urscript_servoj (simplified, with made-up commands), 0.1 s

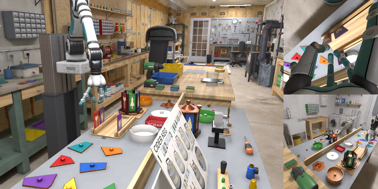R joints 46 34 107 2 39 -47, 426 -367 186, 1 1 -100, 100 1 1, 17, tips 0 -17 146, 112 -36 129, 10 13 147, -10 13 147, -113 -37 129. Torso joints 791. Base. Camera 1043 -1468 554, -30 92 -26, 95 31 1
servoj([0.7952, 0.5971, 1.8616, 0.0282, 0.6802, -0.8283])
rq_move(228)
set_thumb([0.000, -0.017, 0.146])
set_index([0.112, -0.036, 0.129])
set_middle([0.010, 0.013, 0.147])
set_ring([-0.010, 0.013, 0.147])
set_little([-0.113, -0.037, 0.129])
set_torso([0.791])
set_base([0.000, 0.000, 0.0000])

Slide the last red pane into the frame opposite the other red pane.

servoj([0.8163, 0.6159, 1.8288, 0.0088, 0.6970, -0.8352])
set_index([0.112, -0.037, 0.130])
set_little([-0.112, -0.036, 0.130])
